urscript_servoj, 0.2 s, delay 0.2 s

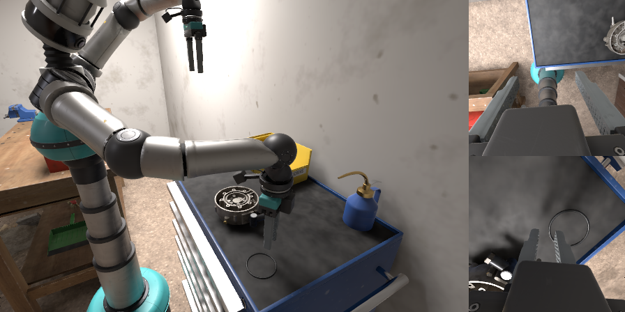R joints 50 66 -44 59 -107 90 -136, 387 -524 50, -2 1 -100, -83 -55 1, 22. L joints 138 3 -114 63 -40 97 -127, 400 -28 399, 0 0 -100, 0 -100 0, 80. Torso joints 382. Camera 123 -860 461, 41 81 -42, 89 -46 -1
servoj([0.8656, 1.1604, -0.7761, 1.0373, -1.8590, 1.5662, -2.3815]) # right
rq_move(185) # right
servoj([2.4003, 0.0599, -1.9827, 1.1018, -0.6964, 1.6975, -2.2201]) # left
rq_move(0) # left
set_torso([0.382])

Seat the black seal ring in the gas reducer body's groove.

servoj([0.8220, 1.1297, -0.7894, 0.9981, -1.8618, 1.4941, -2.3951]) # right
